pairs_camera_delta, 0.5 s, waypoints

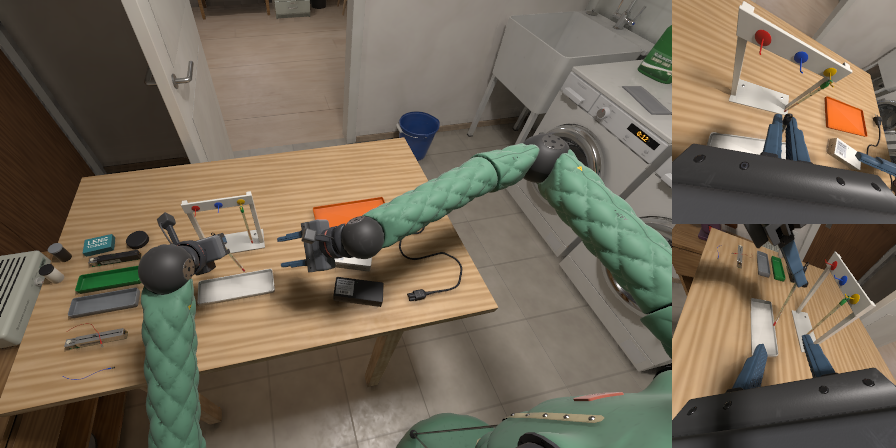R -121 66 787, -85 18 50, -16 -98 9, 50. L -280 42 788, 9 -18 98, 95 -28 -14, 7. Camera 1623, 2 -62 -78

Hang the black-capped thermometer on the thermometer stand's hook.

R: position x=+0 y=+0 z=+0 | L: position x=-2 y=-29 z=+13 rotation rx=+5.4 ry=-10.7 rz=+12.6 grip=-3
